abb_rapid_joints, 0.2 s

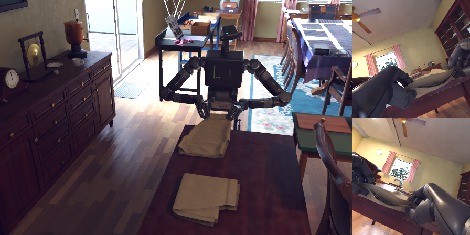R joints 33 42 -60 125 -44 -50 97, 502 -70 39, 73 39 -57, 62 -2 78, 0, tips 17 41 123, 24 55 126, 4 55 126, -13 48 121, -28 50 110. L joints 46 47 -74 124 -45 -52 107, 505 67 40, 70 -43 -57, -63 2 -78, 1, tips 16 -41 122, 21 -58 126, 4 -56 126, -12 -51 122, -27 -52 109. Torso joints 182. Base. Camera 2550 91 1026, -88 -16 -44, -18 98 0
T_ROB_R: MoveAbsJ [33.2,42.0,-60.3,125.1,-44.2,-49.8,96.6], vmax, fine, tool0;
T_ROB_R: g_MoveTo 0.0;
T_ROB_R: Set_thumb [17.0,41.1,123.3];
T_ROB_R: Set_index [24.4,55.3,125.9];
T_ROB_R: Set_middle [3.9,54.7,125.5];
T_ROB_R: Set_ring [-12.7,48.0,121.3];
T_ROB_R: Set_little [-27.6,49.5,109.6];
T_ROB_L: MoveAbsJ [45.8,47.0,-73.6,124.2,-44.6,-51.7,106.9], vmax, fine, tool0;
T_ROB_L: g_MoveTo 0.8;
T_ROB_L: Set_thumb [16.3,-41.3,122.4];
T_ROB_L: Set_index [21.1,-58.4,125.6];
T_ROB_L: Set_middle [4.1,-55.8,125.6];
T_ROB_L: Set_ring [-12.2,-50.7,121.9];
T_ROB_L: Set_little [-27.5,-52.5,109.1];
Set_torso [182.5];
Set_base [0.0,0.0,0.0];

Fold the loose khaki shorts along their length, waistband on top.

T_ROB_R: MoveAbsJ [39.2,43.9,-61.2,131.8,-27.6,-57.4,89.4], vmax, fine, tool0;
T_ROB_R: Set_thumb [19.3,69.9,107.9];
T_ROB_R: Set_index [20.0,36.2,117.5];
T_ROB_R: Set_middle [4.6,45.0,121.0];
T_ROB_R: Set_ring [-12.7,48.4,121.3];
T_ROB_R: Set_little [-27.5,49.5,109.6];
T_ROB_L: MoveAbsJ [51.3,48.6,-73.4,130.8,-27.2,-56.3,98.7], vmax, fine, tool0;
T_ROB_L: g_MoveTo 0.0;
T_ROB_L: Set_thumb [19.3,-69.3,108.4];
T_ROB_L: Set_index [19.8,-38.8,117.4];
T_ROB_L: Set_middle [4.6,-45.6,120.5];
T_ROB_L: Set_ring [-12.1,-50.4,121.7];
T_ROB_L: Set_little [-27.2,-53.0,109.1];
